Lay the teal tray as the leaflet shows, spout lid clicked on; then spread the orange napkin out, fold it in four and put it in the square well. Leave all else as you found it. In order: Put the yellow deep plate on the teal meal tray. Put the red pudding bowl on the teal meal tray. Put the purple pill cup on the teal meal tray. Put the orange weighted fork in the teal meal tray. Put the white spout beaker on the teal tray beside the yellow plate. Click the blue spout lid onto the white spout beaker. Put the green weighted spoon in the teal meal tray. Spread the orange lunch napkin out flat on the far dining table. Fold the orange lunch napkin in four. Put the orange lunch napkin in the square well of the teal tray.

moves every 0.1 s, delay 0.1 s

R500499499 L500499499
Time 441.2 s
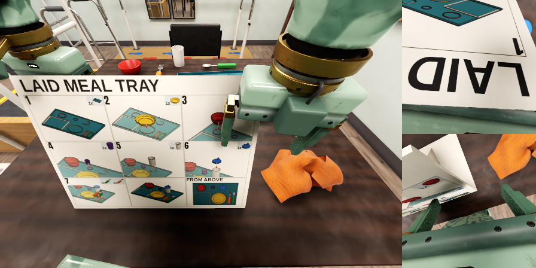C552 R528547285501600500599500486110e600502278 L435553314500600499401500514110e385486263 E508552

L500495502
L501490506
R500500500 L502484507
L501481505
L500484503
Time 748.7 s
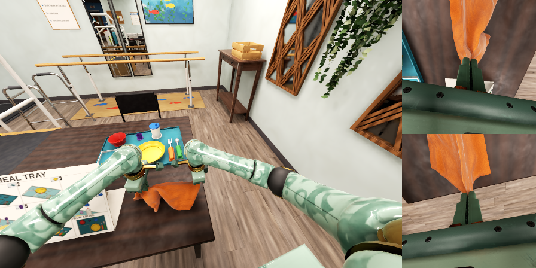C540 R497633338498600508480491598002e566588308 L444630326499600508498508400002e404581262 E482540

R493462526505500501500 L493471526506500502500
R494465524505500501500 L493472524505500501500
R495468522505500501500 L494475521505500501500
R496477515504500501500 L495483515504500501500
R498488507 L498491507
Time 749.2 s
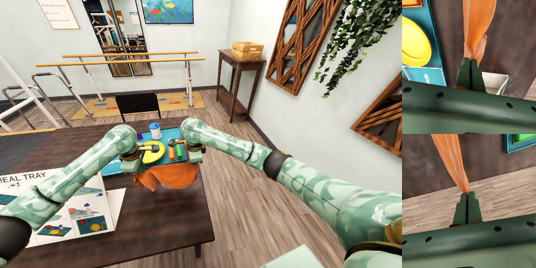C540 R495617349497599516480484597002e563580314 L441618337497599516498516401002e405575267 E482540

hold
hold
hold
hold
hold
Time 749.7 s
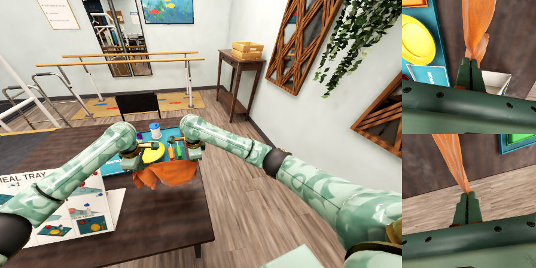C540 R494616350497598517480483596002e562579315 L441617339496598517498517401002e405574268 E482540

hold
hold
hold
hold
hold
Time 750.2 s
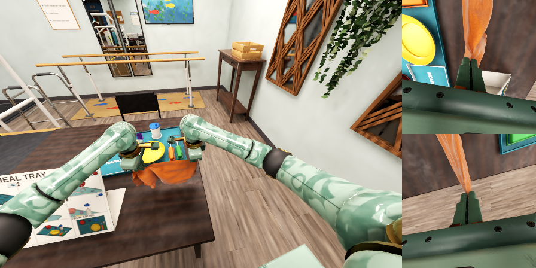C540 R494616350497598517480483596002e562579315 L441617339496598517498517401002e405574268 E482540

hold
hold
hold
hold
hold
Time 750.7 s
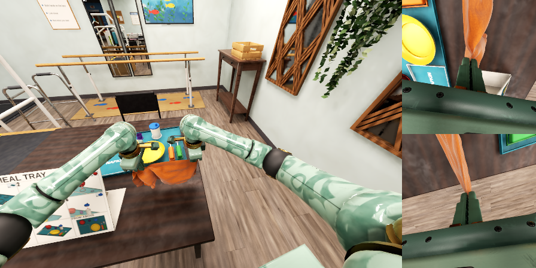C540 R494616350497598517480483596002e562579315 L441617339496598517498517401002e405574268 E482540

hold
hold
hold
hold
hold
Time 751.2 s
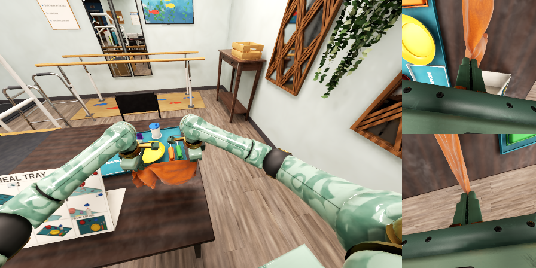C540 R494616350497598517480483596002e562579315 L441617339496598517498517401002e405574268 E482540

hold
hold
hold
hold
hold
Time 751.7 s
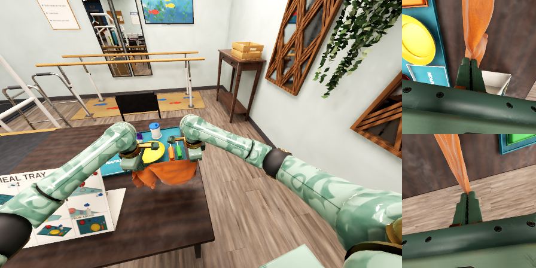C540 R494616350497598517480483596002e562579315 L441617339496598517498517401002e405574268 E482540

hold
hold
hold
R499510505501500500500 L499510505501500500500
R498521508502500501500e496514491 L498521509502500500500
R500526501e499517488 L499527501
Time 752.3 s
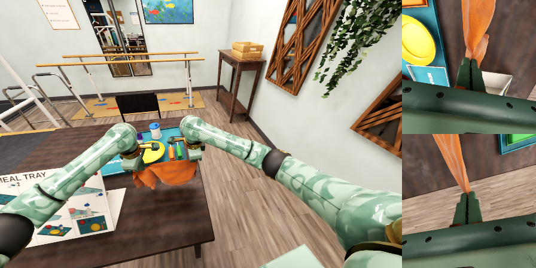C540 R494620352496598518480482596002e561581314 L440621341496598518498518402002e407576268 E482540

R503525490500500500500 L502525490
R505521479499499499500 L504521480499500500500
R506520474497500499500 L505520474497500500500
R506519473496500499500 L506519473496500499500
R506519473496500499500 L506519473496500499500
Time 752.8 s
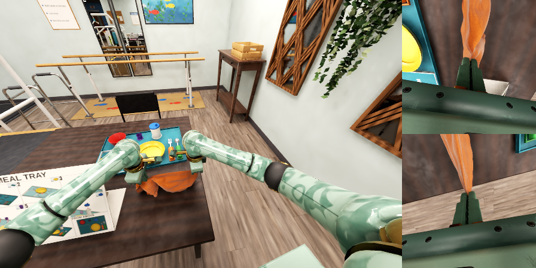C540 R496631344497599516480484597002e564587309 L442632332497599516498516401002e406581263 E482540

R506518473497500499500 L506519474496500499500
R506520473496500499500 L506520473496500499500
R506523472496500499500 L506522473496500499500
R506524472496500499500 L506524472496500499500
R506526471496500499500 L506527471496500499500
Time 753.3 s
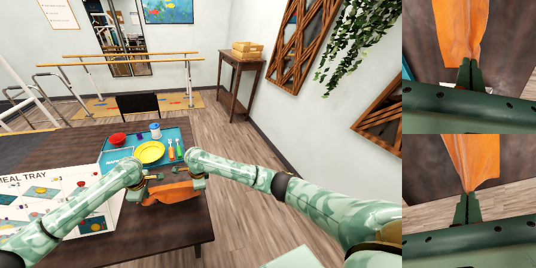C540 R499643328499600508480492598002e569594302 L445645317499600508498508400002e403588254 E482540

R506526471496500500500 L506527471496500500500
R507527471496500500500 L507528471496500499500
R507527471496499499500 L506527472496500499500
R506525474496499499500 L505525474497500499500
R505521477497500499500 L504521478497500500527
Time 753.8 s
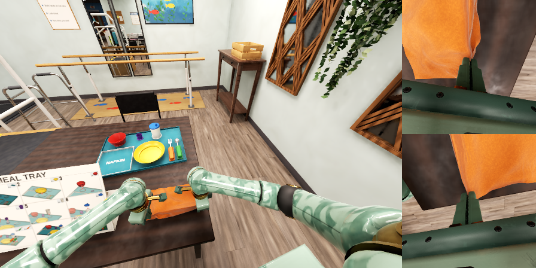C540 R502657314500600501479499598002e572600295 L448659302500600502498502400002e403594246 E482540

R503512486 L503512487
L502502495499500500525
L499493502
L497486506500500500503
L495478509
